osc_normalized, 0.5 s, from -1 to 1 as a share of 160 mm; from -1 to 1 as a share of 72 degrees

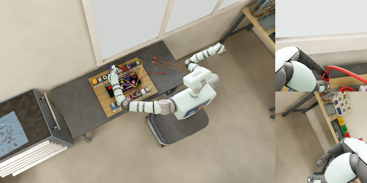R 270 -519 1059, -25 -4 -97, 17 -99 0, 11, tips 13 23 104, 13 55 105, 5 37 62. L 628 359 931, 13 -69 -71, -98 -20 1, 0, tips 8 -31 104, 14 -49 106, 6 -38 52. Base. Camera -154 722 2694, 26 -22 -94, -47 -88 7

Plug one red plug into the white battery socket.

[0.000, 0.000, 0.000, 0.000, 0.000, 0.000, 0.74, 0.000, 0.000, 0.000, 0.000, 0.000, 0.000, 0.000, 0.000, 0.000, 0.001, -0.004, 0.000, 0.000, 0.000, 0.000, 1.00, 0.000, 0.014, 0.006, -0.002, -0.016, 0.007, 0.000, 0.000, 0.000, 0.000, 0.000, 0.000]
